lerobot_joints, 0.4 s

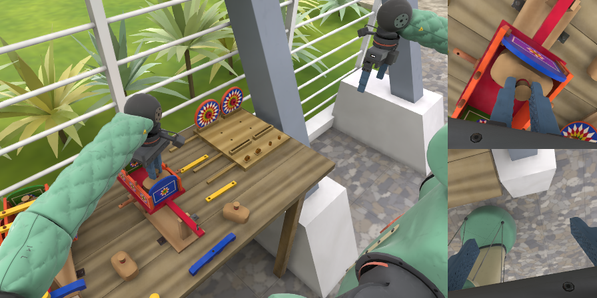R joints 128 86 -96 134 -66 111 -128, 450 -439 301, 0 0 -100, 0 -100 0, 110. L joints 105 54 -96 114 -80 92 -99, 697 242 175, 0 0 -100, -35 94 0, 18. Torso joints 553. Base. Camera 103 526 833, 54 -50 -67, -68 -73 0
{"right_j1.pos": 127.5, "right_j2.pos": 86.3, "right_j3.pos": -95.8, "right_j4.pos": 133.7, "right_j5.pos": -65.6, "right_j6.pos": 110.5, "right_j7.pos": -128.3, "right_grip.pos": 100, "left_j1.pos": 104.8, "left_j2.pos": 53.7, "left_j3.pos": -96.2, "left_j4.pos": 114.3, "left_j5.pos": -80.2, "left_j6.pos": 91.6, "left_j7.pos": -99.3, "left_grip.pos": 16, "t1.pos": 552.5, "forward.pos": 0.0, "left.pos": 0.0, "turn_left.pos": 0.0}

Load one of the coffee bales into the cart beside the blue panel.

{"right_j1.pos": 127.5, "right_j2.pos": 86.3, "right_j3.pos": -95.8, "right_j4.pos": 133.7, "right_j5.pos": -65.6, "right_j6.pos": 110.5, "right_j7.pos": -128.3, "right_grip.pos": 100, "left_j1.pos": 102.5, "left_j2.pos": 53.9, "left_j3.pos": -96.8, "left_j4.pos": 114.9, "left_j5.pos": -82.5, "left_j6.pos": 89.8, "left_j7.pos": -99.0, "left_grip.pos": 0, "t1.pos": 552.8, "forward.pos": 0.0, "left.pos": 0.0, "turn_left.pos": 0.0}
